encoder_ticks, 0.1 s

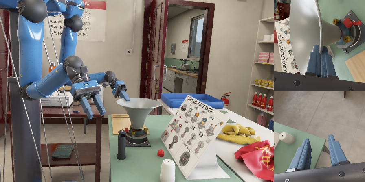R joints 25 -12 135 -10 -78 -160, 430 -420 276, 56 -45 -69, -70 -71 -10, 37. L joints -5 -17 120 40 -58 41, 466 63 217, 62 -60 -51, -34 38 -86, 5. Torso joints 747. Base. Camera 641 -1115 493, -10 98 -18, 99 11 5
2329,1912,3584,1930,1160,229,37,1995,1857,3416,2500,1386,2519,5,747,0,0,2048

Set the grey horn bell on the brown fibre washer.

2329,1912,3584,1930,1160,229,37,1997,1855,3397,2516,1405,2498,0,748,0,0,2048
